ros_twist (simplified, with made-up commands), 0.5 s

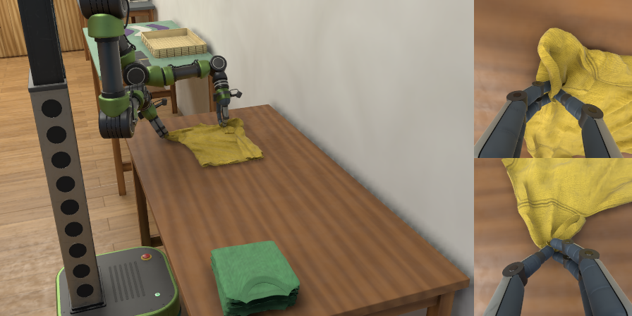R 279 147 33, 44 0 -90, 0 -100 0, 0, tips 0 -7 146, 12 5 148, -12 5 148. L 541 156 34, 0 0 -100, -1 -100 0, 0, tips 0 7 146, 12 -5 148, -12 -7 148. Base. Camera -51 -1871 876, 27 86 -43, 95 -31 -3

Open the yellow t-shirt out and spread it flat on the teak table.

right_twist: {linear: {x: 0.000, y: 0.000, z: 0.000}, angular: {x: 0.00, y: 0.00, z: 0.00}}
right_gripper: {position: 0.000}
right_thumb: {thumb_x: 0.000, thumb_y: 0.000, thumb_z: 0.000}
right_index: {index_x: 0.000, index_y: 0.000, index_z: 0.000}
right_middle: {middle_x: 0.000, middle_y: 0.000, middle_z: 0.000}
left_twist: {linear: {x: 0.033, y: 0.004, z: 0.059}, angular: {x: 0.00, y: 0.00, z: 0.00}}
left_gripper: {position: 0.000}
left_thumb: {thumb_x: 0.000, thumb_y: 0.000, thumb_z: 0.000}
left_index: {index_x: 0.000, index_y: 0.000, index_z: 0.000}
left_middle: {middle_x: 0.000, middle_y: 0.000, middle_z: 0.000}
cmd_vel: {linear: {x: 0.000, y: 0.000}, angular: {z: 0.000}}
